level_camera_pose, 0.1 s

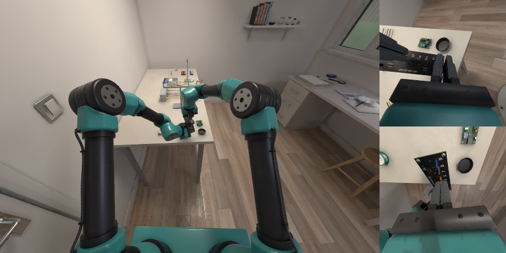R -1 537 656, 3 98 20, 96 -8 28, 0. L 13 595 596, 67 49 56, 29 52 -80, 6. Camera 706, 0 68 73, 100 0 0
R500634414503598520596492528000 L503649399567549556529552420006

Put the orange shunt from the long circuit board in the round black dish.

R500633413502598521596492528000 L503649399567549556529553420000
